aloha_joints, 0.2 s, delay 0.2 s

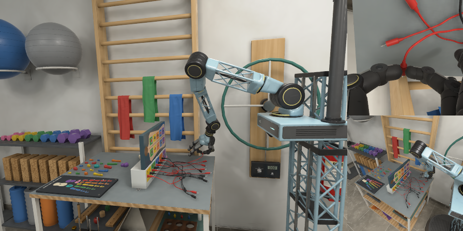R joints -2 65 -41 129 -33 -35 12, 498 -373 868, 27 -37 -89, 96 20 20, 4, tips 0 -17 158, 30 96 175, 0 10 160, -30 95 176. Torso joints 665. Camera 542 1211 1394, 10 -98 -15, -99 -10 -4
[-0.031, 1.138, -0.717, 2.250, -0.580, -0.610, 0.205, 0.03, 0.000, -0.017, 0.158, 0.030, 0.096, 0.175, 0.000, 0.010, 0.160, -0.030, 0.095, 0.176, 0.665]

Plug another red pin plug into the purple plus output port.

[0.089, 1.172, -0.770, 2.239, -0.949, -0.995, -0.127, 0.00, 0.000, -0.005, 0.152, 0.030, 0.095, 0.176, 0.000, -0.007, 0.150, -0.030, 0.095, 0.176, 0.666]
